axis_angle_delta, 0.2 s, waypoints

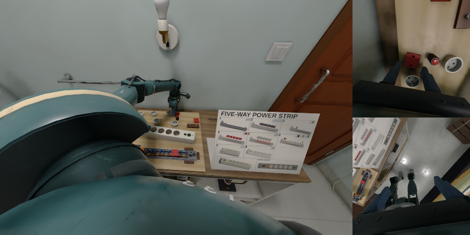R 368 -196 437, 0 0 -100, 0 -100 0, 110. L 505 528 42, -1 0 -100, -86 -51 1, 52. Base. Head 47 45. Camera 85 60 601, 48 52 -70, 73 -68 0

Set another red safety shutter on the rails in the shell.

right position: 0.0 0.0 0.0
left position: 0.0 0.0 -1.4; rotation: 0.55 -0.80 0.23 0.1
base: 0.0 0.0 0.0
